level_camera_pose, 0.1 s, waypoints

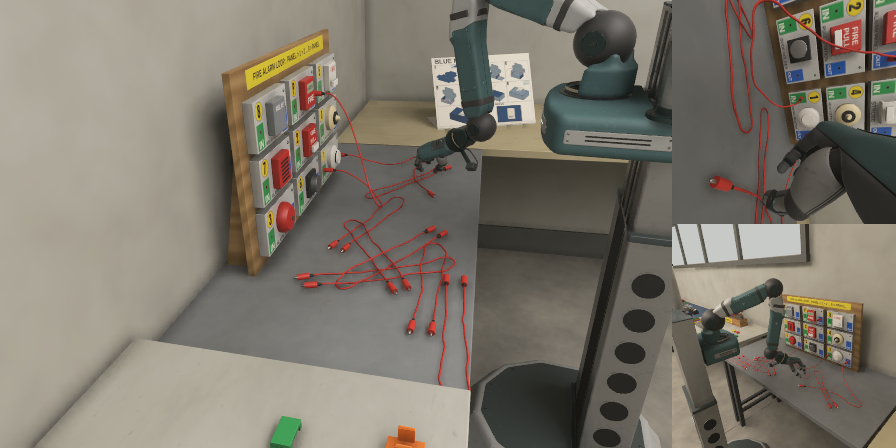R 251 555 1444, 4 79 61, -98 -9 18, 15, tips 15 26 124, 16 68 125, 6 44 75. Base. Camera 1442, -2 45 89, 100 4 0
R563639611504579561402491518015t500500500i500500500m500500500 B500500500

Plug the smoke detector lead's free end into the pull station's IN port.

R567646606504569572400503502015i500499500
